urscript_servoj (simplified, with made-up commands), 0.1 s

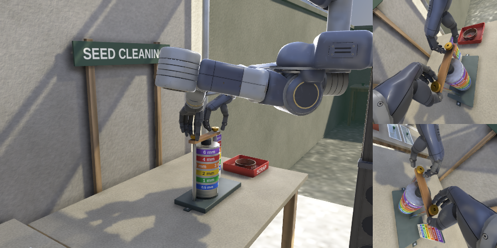R joints 47 97 -92 110 83 -51 23, 461 -79 276, -1 0 -100, 72 70 -1, 39, tips 15 20 125, 21 74 125, 4 74 126, -13 74 122, -27 76 109. L joints 45 101 -95 109 85 -47 22, 462 69 276, 0 1 -100, -69 72 1, 38, tips 15 -20 124, 21 -73 125, 4 -73 125, -13 -74 122, -27 -76 109. Torso joints 609. Base. Camera -139 1008 561, 55 -81 -21, -83 -56 0
right: servoj([0.8256, 1.6991, -1.6001, 1.9178, 1.4451, -0.8962, 0.4059])
right: rq_move(152)
right: set_thumb([0.015, 0.020, 0.125])
right: set_index([0.021, 0.074, 0.125])
right: set_middle([0.004, 0.074, 0.126])
right: set_ring([-0.013, 0.074, 0.122])
right: set_little([-0.027, 0.076, 0.109])
left: servoj([0.7886, 1.7631, -1.6510, 1.9010, 1.4919, -0.8282, 0.3925])
left: rq_move(153)
left: set_thumb([0.015, -0.020, 0.124])
left: set_index([0.021, -0.073, 0.125])
left: set_middle([0.004, -0.073, 0.125])
left: set_ring([-0.013, -0.074, 0.122])
left: set_little([-0.027, -0.076, 0.109])
set_torso([0.609])
set_base([0.000, 0.000, 0.0000])

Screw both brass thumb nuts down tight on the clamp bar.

right: servoj([0.8352, 1.6058, -1.5412, 1.8076, 1.6941, -0.9468, -0.1394])
right: set_thumb([0.015, 0.020, 0.124])
left: servoj([0.7264, 1.7100, -1.6009, 1.9699, 1.1978, -1.0449, 0.8980])
left: rq_move(154)
left: set_middle([0.004, -0.074, 0.125])
